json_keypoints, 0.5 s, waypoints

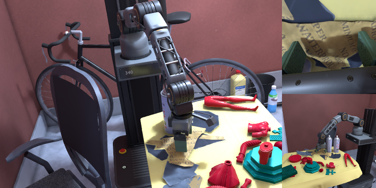R 632 100 819, 1 0 -100, 92 -40 1, 94. Camera 1487 -65 1486, -88 4 -47, 11 99 -13
{"arm": {"points": [630.6, 100.3, 938.9, 579.6, 122.9, 818.3, 684.3, 77.8, 819.5]}}

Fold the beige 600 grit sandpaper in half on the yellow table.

{"arm": {"points": [629.7, 100.3, 914.9, 578.9, 123.0, 794.3, 683.5, 77.9, 795.5]}}
